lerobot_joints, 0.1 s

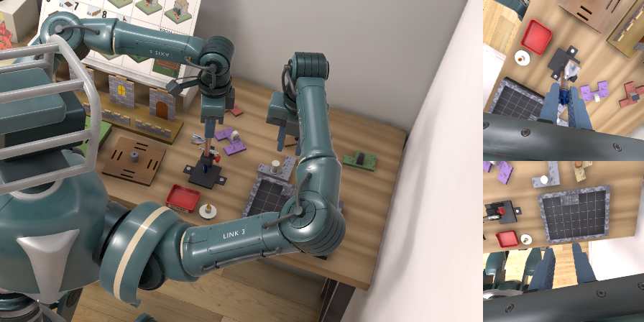R joints -22 127 43 97 -54 99 -164, 401 -330 238, 0 0 -100, 26 -97 0, 26. L joints 120 -13 -99 62 -57 91 12, 416 -139 164, -1 0 -100, 87 49 0, 14. Torso joints 255. Base. Camera -487 -577 1234, 61 24 -76, 47 -88 10
{"right_j1.pos": -22.5, "right_j2.pos": 127.4, "right_j3.pos": 42.9, "right_j4.pos": 97.0, "right_j5.pos": -53.8, "right_j6.pos": 98.7, "right_j7.pos": -164.3, "right_grip.pos": 24, "left_j1.pos": 119.7, "left_j2.pos": -12.8, "left_j3.pos": -98.8, "left_j4.pos": 61.6, "left_j5.pos": -57.0, "left_j6.pos": 91.3, "left_j7.pos": 11.6, "left_grip.pos": 13, "t1.pos": 255.5, "forward.pos": 0.0, "left.pos": 0.0, "turn_left.pos": 0.0}

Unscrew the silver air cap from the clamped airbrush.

{"right_j1.pos": -22.5, "right_j2.pos": 127.4, "right_j3.pos": 42.9, "right_j4.pos": 97.0, "right_j5.pos": -53.9, "right_j6.pos": 98.7, "right_j7.pos": -164.3, "right_grip.pos": 24, "left_j1.pos": 121.8, "left_j2.pos": -12.9, "left_j3.pos": -101.8, "left_j4.pos": 61.9, "left_j5.pos": -53.6, "left_j6.pos": 89.3, "left_j7.pos": 38.0, "left_grip.pos": 7, "t1.pos": 255.5, "forward.pos": -0.2, "left.pos": 0.0, "turn_left.pos": 0.0}
